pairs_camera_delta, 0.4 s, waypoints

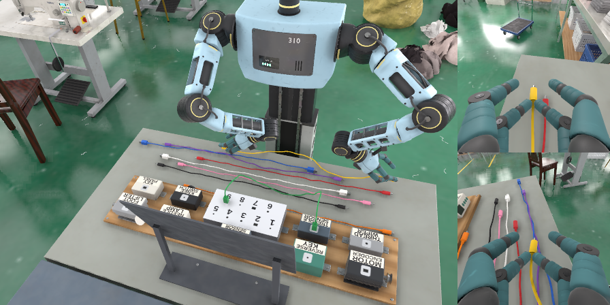R -5 -34 1474, -70 22 68, 48 -57 67, 43, tips 18 -29 130, 19 30 131, -19 5 128, -19 -12 131. L 573 79 1298, 83 50 25, -21 69 -69, 44, tips 19 30 131, 19 -30 131, -19 -10 130, -19 8 130. Base. Camera 1085, -7 -71 -70

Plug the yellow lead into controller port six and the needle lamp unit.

R: position x=-43 y=+30 z=-63 rotation rx=-13.3 ry=+12.9 rz=-0.7 grip=-1 thumb thumb_x=+0 thumb_y=-1 thumb_z=+0 index index_x=+0 index_y=+0 index_z=+0 middle middle_x=+0 middle_y=-15 middle_z=-8 ring ring_x=+0 ring_y=+15 ring_z=-7 | L: position x=-98 y=+7 z=-40 rotation rx=+2.7 ry=-13.5 rz=+11.5 grip=-1 thumb thumb_x=+0 thumb_y=+0 thumb_z=+0 index index_x=+0 index_y=+0 index_z=+0 middle middle_x=-1 middle_y=+12 middle_z=-6 ring ring_x=+0 ring_y=-12 ring_z=-6 | base forward=+0 left=+0 turn_left=+0.0
